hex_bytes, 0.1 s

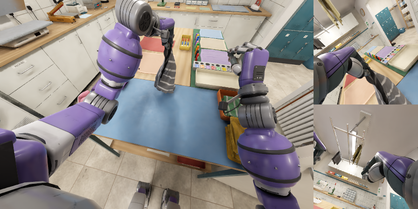R 260 186 359, -6 18 98, 8 -98 18, 0, tips 14 43 124, 22 51 125, 4 50 125, -13 51 122. L 52 209 474, 22 91 36, -48 42 -77, 0, tips 16 -40 125, 22 -54 127, 4 -51 125, -13 -47 122. Base. Camera 501, 0 80 60, 100 0 0

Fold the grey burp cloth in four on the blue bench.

8096548429857C2802FF3800800800800800800800800800800800800800800800800800800FFF800800800800800800800800800800800800800800800
